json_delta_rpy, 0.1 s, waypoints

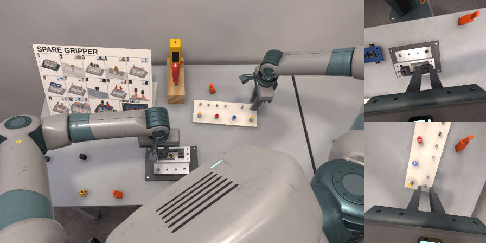R 525 -425 58, 0 0 -100, 96 -29 0, 26. L 434 -12 72, 1 0 -100, 29 96 0, 23. Base. Camera 72 36 1053, 42 -15 -90, -31 -95 1

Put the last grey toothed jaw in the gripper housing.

{"right": {"position": {"x": -0.3, "y": -1.0, "z": 0.6}, "rotation": {"roll": -0.2, "pitch": 0.5, "yaw": -0.1}}, "left": {"position": {"x": -0.4, "y": -0.3, "z": 0.0}, "grip": 0.26}, "base": {"forward": -0.1, "left": 0.0, "turn_left": 0.0}}
